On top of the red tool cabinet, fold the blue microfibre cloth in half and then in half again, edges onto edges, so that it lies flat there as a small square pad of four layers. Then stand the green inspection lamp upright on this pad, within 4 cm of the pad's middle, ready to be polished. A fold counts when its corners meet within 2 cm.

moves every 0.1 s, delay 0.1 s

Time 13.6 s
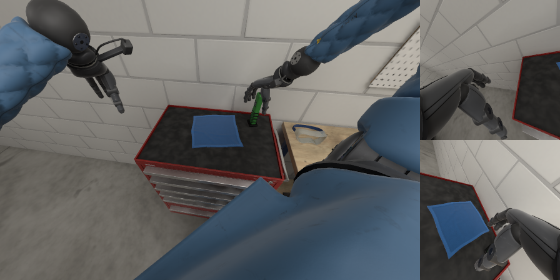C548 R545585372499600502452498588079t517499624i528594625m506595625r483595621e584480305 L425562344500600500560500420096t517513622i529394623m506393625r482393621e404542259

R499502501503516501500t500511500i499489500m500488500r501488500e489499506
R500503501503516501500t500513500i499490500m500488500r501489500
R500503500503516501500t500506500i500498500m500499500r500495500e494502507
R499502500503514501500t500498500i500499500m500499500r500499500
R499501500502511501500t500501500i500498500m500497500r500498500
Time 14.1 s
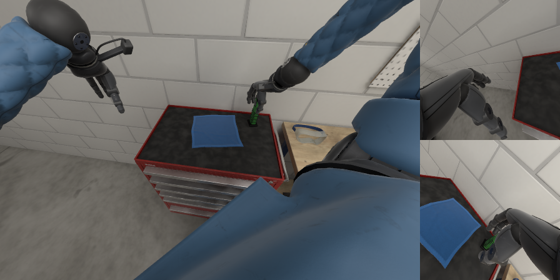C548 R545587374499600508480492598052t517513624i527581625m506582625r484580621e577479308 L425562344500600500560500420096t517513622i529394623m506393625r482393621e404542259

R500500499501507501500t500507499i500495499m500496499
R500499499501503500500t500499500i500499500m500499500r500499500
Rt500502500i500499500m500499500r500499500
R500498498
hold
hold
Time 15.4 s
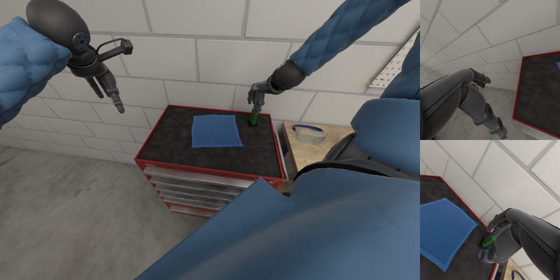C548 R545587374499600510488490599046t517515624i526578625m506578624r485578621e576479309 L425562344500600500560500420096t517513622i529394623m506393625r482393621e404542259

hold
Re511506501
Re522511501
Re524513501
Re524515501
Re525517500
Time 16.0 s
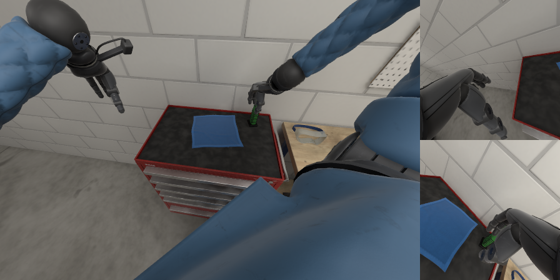C548 R545587374499600510488490599046t517515624i526578625m506578624r485578621e584483308 L425562344500600500560500420096t517513622i529394623m506393625r482393621e404542259

Re525519500
Re526522500
Re527525500
Re526528501
Re525530501
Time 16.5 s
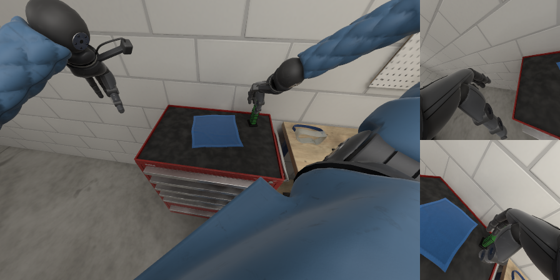C548 R545587374499600510488490599046t517515624i526578625m506578624r485578621e598493308 L425562344500600500560500420096t517513622i529394623m506393625r482393621e404542259

Re524533501
Re522534500
Re519534500
Re516533501
Re514531501
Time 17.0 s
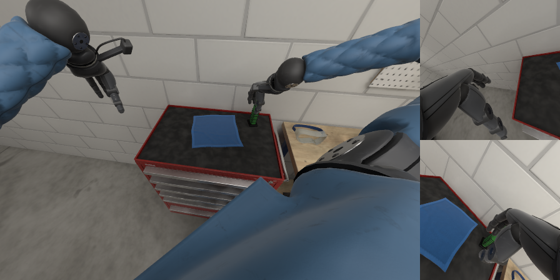C548 R545587374499600510488490599046t517515624i526578625m506578624r485578621e611510307 L425562344500600500560500420096t517513622i529394623m506393625r482393621e404542259

Re511529501
Re509528501
Re507525501
Re504521502
Re503519502
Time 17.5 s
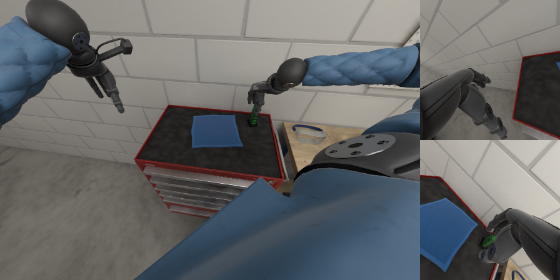C548 R545587374499600510488490599046t517515624i526578625m506578624r485578621e616525307 L425562344500600500560500420096t517513622i529394623m506393625r482393621e404542259

Re502519502
Re501516502
Re502515501
hold
Re501508501
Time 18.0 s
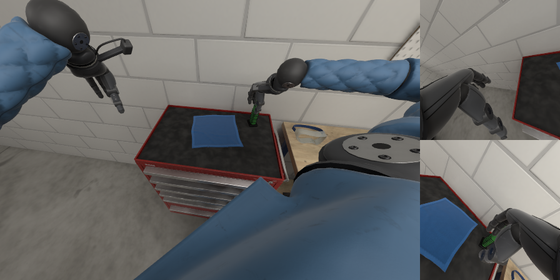C548 R545587374499600510488490599046t517515624i526578625m506578624r485578621e618534307 L425562344500600500560500420096t517513622i529394623m506393625r482393621e404542259

hold
hold
hold
R499499500
R494504506500501500500
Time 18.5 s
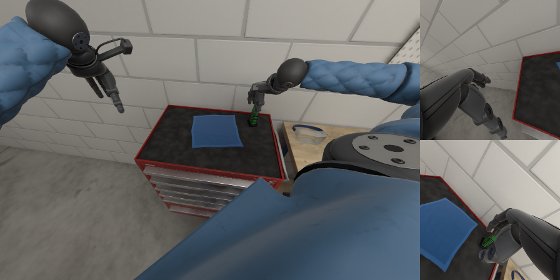C548 R545587374499599510488490599046t517515624i526578625m506578624r485578621e618536307 L425562344500600500560500420096t517513622i529394623m506393625r482393621e404542259

R487510515499501500500
R481516524498501500500
R479520530499502500500
R480523534499502500500
R483524536499502500500
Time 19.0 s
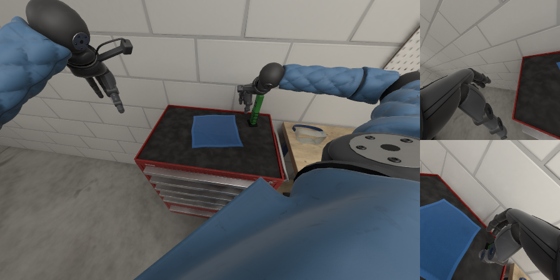C548 R536596386499600507491493599046t517515624i526578625m506578624r485578621e610542318 L425562345500600500560500420096t517513622i529394623m506393625r482393621e404542259

R489524538498502500500
R495523539499502500500
R500521537499502500500
R504519532
R505513524500501500500
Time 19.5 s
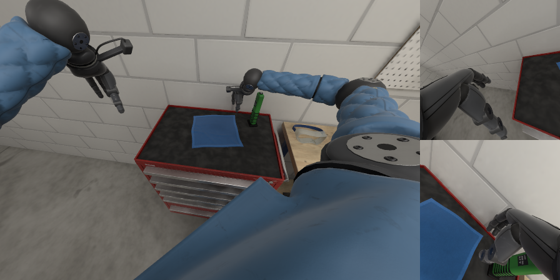C548 R533609407500600503494497600046t517515624i526578625m506578624r485578621e596551330 L425562344500600500560500420096t517513622i529394623m506393625r482393621e404542259

R505508516
R503502508
hold
hold
hold
hold
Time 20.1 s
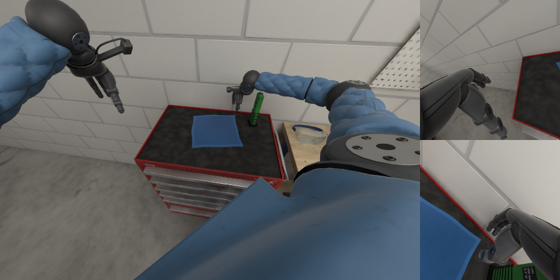C548 R534613414500600503495497600046t517515624i526578625m506578624r485578621e592554333 L425562344500600500560500420096t517513622i529394623m506393625r482393621e404542259

hold
R500509502t500505500i500495500m500495500r500495500
R499521506
R498532510i500495500m500495500r500495500e483512508
R498537512t500504500i500496500m500496500r500495500e480515508
R499535509t499500500i500499500m500500501e482515506
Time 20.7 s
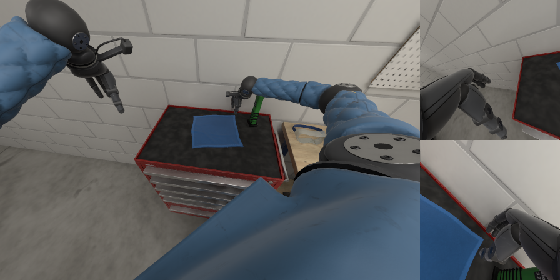C548 R534622417500600503495497600037t517520624i526573625m506573624r485574621e588557335 L425562344500600500560500420096t517513622i529394623m506393625r482393621e404542259

R500530504t500508498i500496499m500498499
R500521501t500502500i500499500m500498500
R500514499t501506499i500497499m500497499
R500507498t501511498i499493499m500496499
Rt500499500i500500501m500500501
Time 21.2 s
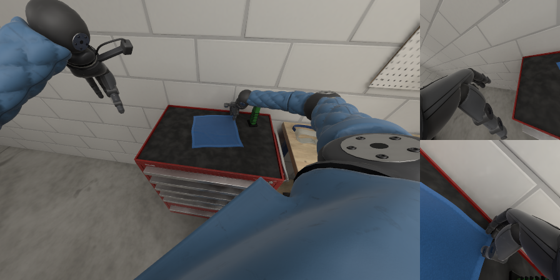C548 R534637420500600503495497600029t517525623i526570624m506570624r485570621e582563336 L425562344500600500560500420096t517513622i529394623m506393625r482393621e404542259

Rt499496501m500501501
Rt499492502i500505501m500502501
Rt499492502i500504500
hold
R500501497t500494501m500501500
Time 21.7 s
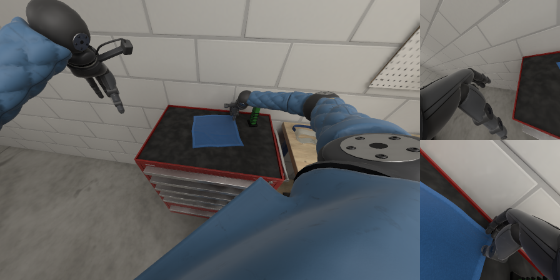C548 R534637420499600503495497600028t517526623i526570625m506570625r485570621e582563336 L425562344500600500560500420096t517513622i529394623m506393625r482393621e404542259

Rt500504500i500495500m500495500r501494500
Rt500505500
Rm500495500r501494500
Rt501505500i499495500m500495500r501494500
Rt501505500i500495500m500495500r501494500
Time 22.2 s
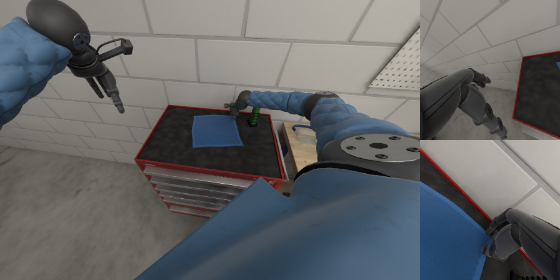C548 R534637420499600503495497600021t516528624i525566625m506565625r486564621e582563336 L425562344500600500560500420096t517513622i529394623m506393625r482393621e404542259

Rt500505500i499494500m500495500r501494500
Rt500505500i499494500m500495500r501494500
Rt500506500i499494500m500495500r501494500
Rt500506500i499494500m500495500r501494499
Rt500506500i499493500m500494500r501494499
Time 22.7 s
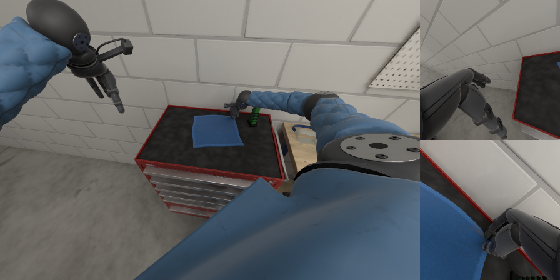C548 R534637420499600503495497600007t516534624i524558625m506557625r487554622e582563336 L425562345500600500560500420096t517513622i529394623m506393625r482393621e404542259

Rt501507500i499493500m500494500r500494500
Ri499492498m500494499
Rt501503499m500493499
Rt501512497i499493498m500495498
Rt502519494i499490496m500494497
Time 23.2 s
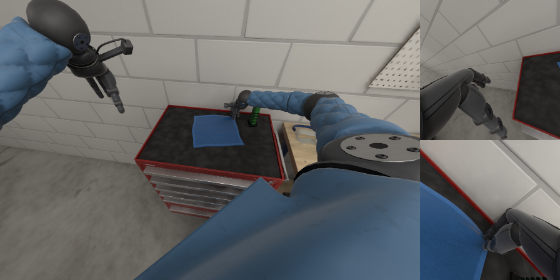C548 R534637421499600503495497600001t516534625i524551625m506552626r487547621e582563336 L425562344500600500560500420096t517513622i529394623m506393625r482393621e404542259

Rt503525492i499488495m500494496
R501497495
R501486490
R501475483
R501468473
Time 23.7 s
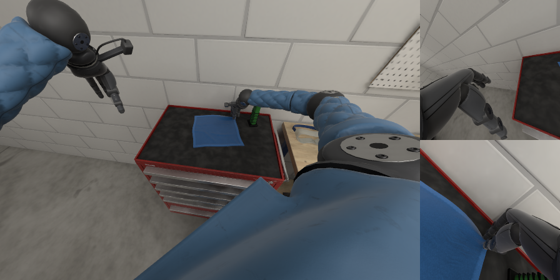C548 R534634418500600503495497600000t516537625i524553626m506553626r487547621e584562335 L425562344500600500560500420096t517513622i529394623m506393625r482393621e404542259

R501468465
R502473459
R502478457
R502481458
R502484464
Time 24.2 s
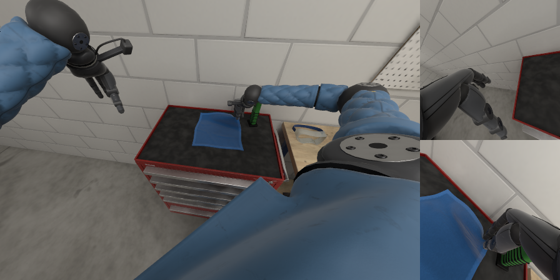C548 R535620398500600504495496600000t516537625i524553626m506553626r487547621e598553329 L425562344500600500560500420096t517513622i529394623m506393625r482393621e404542259

R501488472
R501492482
R500496492
R500498497
hold
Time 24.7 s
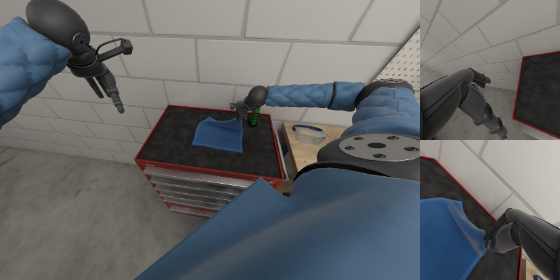C548 R536616389500600503495497600000t516537625i524553626m506553626r487547621e604549324 L425562344500600500560500420096t517513622i529394623m506393625r482393621e404542259

hold
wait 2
R502502488
R505507476
R507512467
R508514463
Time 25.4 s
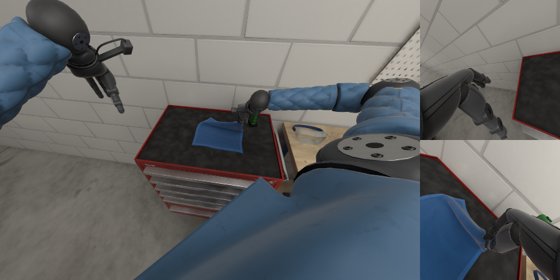C548 R537618382500600503495497600000t516537625i524553626m506553626r487547621e606548322 L425562344500600500560500420096t517513622i529394623m506393625r482393621e404542259

R506517465
R503519469
R501520474
R499519479
R498517484
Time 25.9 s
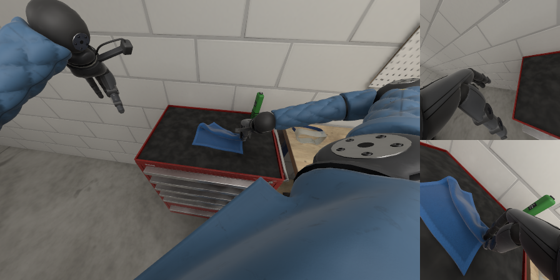C548 R539629366500600503495497600000t516537625i524553626m506553626r487547621e609546319 L425562344500600500560500420096t517513622i529394623m506393625r482393621e404542259

R498514487t502522493
R498507492t502515495i499492497m500497498r500505500
Rt501502498i501507501m500506499r499509500
Rt501493498i501510499m500511499r498517500
Rt501491499i501513500m500512499
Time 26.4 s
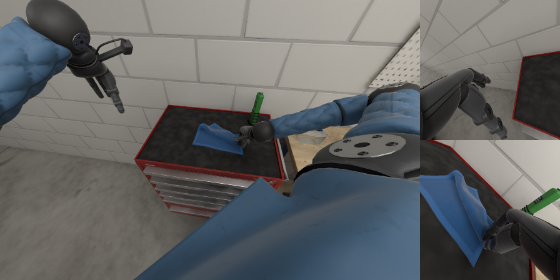C548 R539634362500600503495497600002t516537624i524556626m506556625r487553621e608549320 L425562344500600500560500420096t517513622i529394623m506393625r482393621e404542259

Rt500490500i501511499r499508500
Rt500495500i500504499m500503500r500503500
Rt500499500
Ri500498500r500501500
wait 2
R500486499t500495500i500505500m500505500r500505500
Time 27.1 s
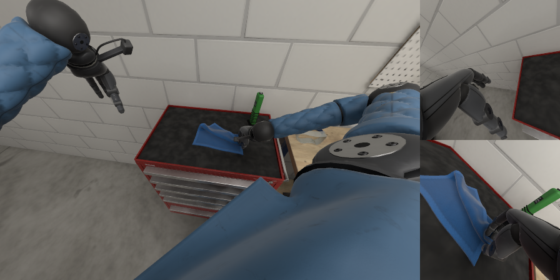C548 R539634362500600503495497600021t517528624i525565625m506565625r486565621e608549320 L425562344500600500560500420096t517513622i529394623m506393625r482393621e404542259

R498474501500498500500
R493469508500493500500
R488470514500487500500m500501500
R485478519500484500500
R484488521500483500500
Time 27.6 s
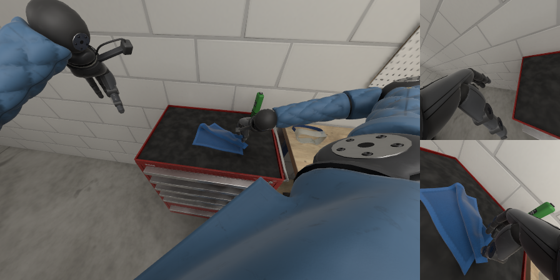C548 R536623366499600503485497599030t517524624i526570625m506570625r485570621e610545319 L425562344500600500560500420096t517513622i529394623m506393625r482393621e404542259

R484493521500482500500
R484495521500482500500
R484494521501482500500
R483494521501482500500
R483494521501482500500
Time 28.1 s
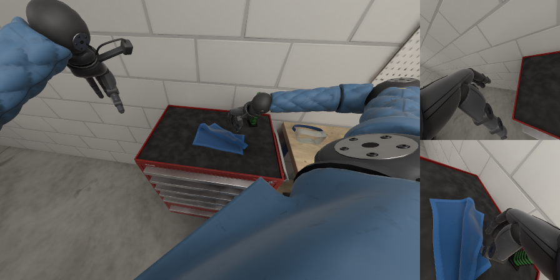C548 R527619378499600502453498588030t517524624i526570625m506570625r485570621e607547322 L425562344500600500560500420096t517513622i529394623m506393625r482393621e404542259

R484495521500482500500e485506514
R484495521500482500500e482507515
R483494521501482500500e481507515
R484495520501482500500e478509516
R484494521501482500500
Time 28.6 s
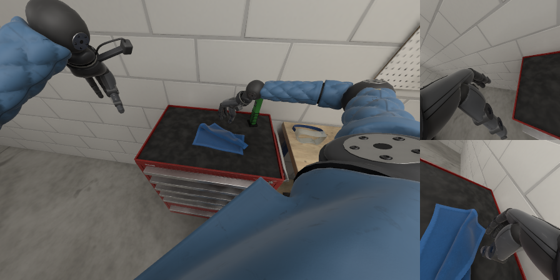C548 R518617390498600501426498568030t517524624i526570625m506570625r485570621e598551329 L425562344500600500560500420096t517513622i529394623m506393625r482393621e404542259

R484494521500482500500
R484494520500482500500
R484495518501483500500
R486495516501485500500
R490496512501489500500
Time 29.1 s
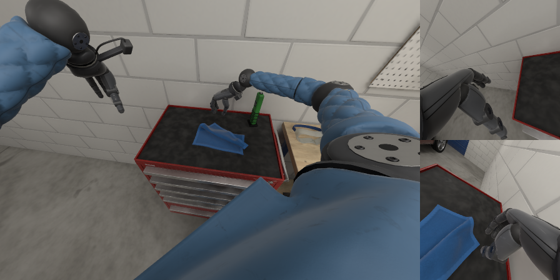C548 R509615402497600501408497540030t517524624i526570625m506570625r485570621e584556337 L425562344500600500560500420096t517513622i529394623m506393625r482393621e404542259

R493497508501493500500
R497497503501496500500
hold
R500498498
hold
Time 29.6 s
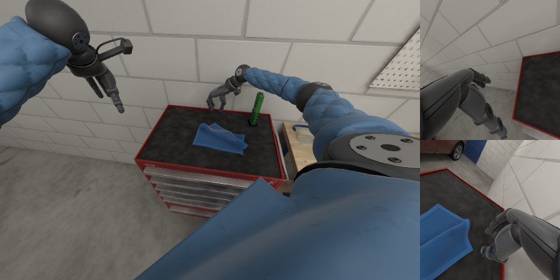C548 R506614407497600501404497528030t517524624i526570625m506570625r485570621e576558340 L425562344500600500560500420096t517513622i529394623m506393625r482393621e404542259

R499500498
R499510494500497499500
R498521490500495499500
R498531486500493500500
R498535486500492500500
